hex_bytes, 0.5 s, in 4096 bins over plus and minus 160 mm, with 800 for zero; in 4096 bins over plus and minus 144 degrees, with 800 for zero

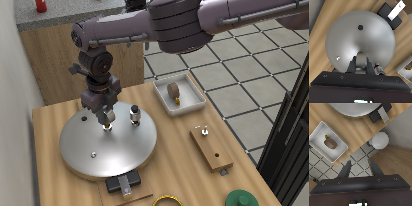R -60 607 914, 0 100 0, -97 0 26, 56. L -146 660 615, 0 100 0, 60 0 80, 23. Base. Camera 779, 0 70 71, 100 0 0

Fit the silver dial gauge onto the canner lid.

8008008008008008007CD8028078047F67FFB2AFFF800800800
